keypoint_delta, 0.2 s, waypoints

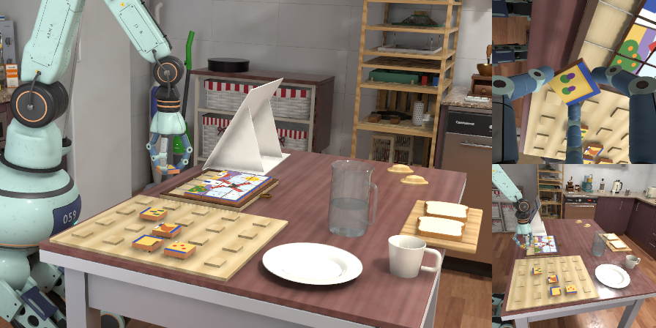R -191 441 1588, -1 100 -1, 82 0 -57, 51, tips 0 -35 146, 27 16 146, -30 18 146. Base. Camera 527, 1 26 97, 100 -4 0

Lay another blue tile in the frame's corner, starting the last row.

R518497532507500476500500533t500506498i495498498m506493498
